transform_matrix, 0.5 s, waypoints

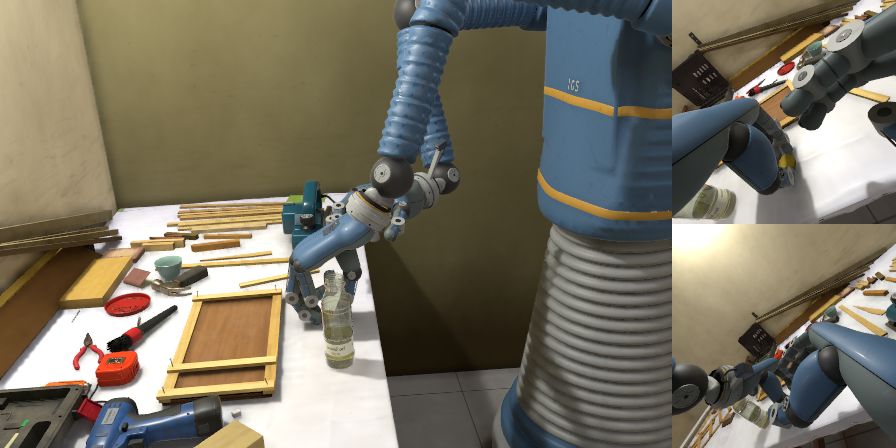R 673 172 156, 33 91 -23, 94 -34 1, 80, tips 27 22 198, 42 128 200, 11 128 199, -18 65 107. L 774 250 26, 0 0 -100, -100 5 0, 28, tips 27 -46 198, 42 -100 200, 10 -99 199, -18 -66 95. Camera 848 1406 632, -9 -94 -34, -99 11 -7
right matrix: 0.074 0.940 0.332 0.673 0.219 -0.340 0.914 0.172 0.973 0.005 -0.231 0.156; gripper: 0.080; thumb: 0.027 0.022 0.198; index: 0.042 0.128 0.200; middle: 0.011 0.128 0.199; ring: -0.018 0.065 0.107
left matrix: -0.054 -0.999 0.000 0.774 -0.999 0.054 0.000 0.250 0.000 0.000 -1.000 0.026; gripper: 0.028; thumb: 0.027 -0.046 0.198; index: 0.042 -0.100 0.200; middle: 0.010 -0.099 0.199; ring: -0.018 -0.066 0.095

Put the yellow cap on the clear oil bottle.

right matrix: 0.086 0.941 0.327 0.673 0.227 -0.338 0.913 0.173 0.970 -0.004 -0.242 0.156; middle: 0.011 0.129 0.200; ring: -0.019 0.064 0.106
left matrix: 0.048 -0.999 -0.004 0.774 -0.999 -0.048 -0.012 0.256 0.011 0.005 -1.000 0.082; gripper: 0.013; thumb: 0.028 -0.056 0.195; index: 0.041 -0.096 0.199; middle: 0.010 -0.094 0.198; ring: -0.018 -0.069 0.090
